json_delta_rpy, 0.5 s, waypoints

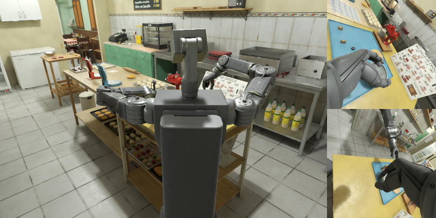R 573 -133 290, 0 0 -100, 6 100 0, 5, tips 13 27 104, 13 52 106, 5 37 62, -8 34 55, -18 33 50. L 664 128 225, 30 -91 -28, -86 -38 33, 46, tips 13 -10 104, 20 -69 106, 6 -69 105, -8 -33 56, -18 -33 50. Base. Camera -726 31 765, 90 8 -42, 8 -100 -3

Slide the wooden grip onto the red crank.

{"right": {"position": {"x": -0.3, "y": 0.6, "z": 0.0}, "thumb": {"thumb_x": 0.0, "thumb_y": -0.2, "thumb_z": 0.0}, "index": {"index_x": -0.4, "index_y": 0.0, "index_z": 0.0}, "middle": {"middle_x": 0.0, "middle_y": 0.0, "middle_z": 0.1}, "little": {"little_x": -0.3, "little_y": 0.0, "little_z": -0.1}}, "left": {"position": {"x": 19.2, "y": 75.2, "z": -111.2}, "rotation": {"roll": 1.0, "pitch": -20.0, "yaw": 8.2}, "thumb": {"thumb_x": 0.1, "thumb_y": 0.3, "thumb_z": 0.0}, "index": {"index_x": 0.0, "index_y": -0.2, "index_z": 0.0}, "middle": {"middle_x": 0.0, "middle_y": -0.1, "middle_z": 0.0}, "ring": {"ring_x": 0.0, "ring_y": 0.1, "ring_z": 0.0}, "little": {"little_x": 0.4, "little_y": -0.1, "little_z": -0.4}}, "base": {"forward": 0.0, "left": 0.1, "turn_left": 0.0}}
